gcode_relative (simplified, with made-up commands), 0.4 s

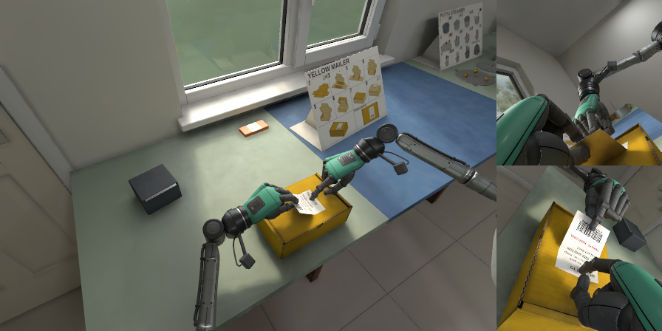R 584 -55 75, 1 12 -99, -1 99 12, 0, tips 33 78 94, 29 114 119, 5 41 64, -10 37 59, -22 37 55. L 541 84 118, 24 -81 -54, -15 52 -84, 0, tips 15 -44 123, 16 -55 125, 7 -45 63, -10 -43 56, -22 -42 51. Base. Camera 157 288 679, 69 -15 -70, -23 -97 -2

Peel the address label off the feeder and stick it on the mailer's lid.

T1 G91 G1 X-0.7 Y0.1 Z-2.8
T1 M100 (index) 0.5 -1.5 1.0
T2 G91 G1 X-0.4 Y0.4 Z0.0
T2 M100 (index) 0.7 0.9 -0.8
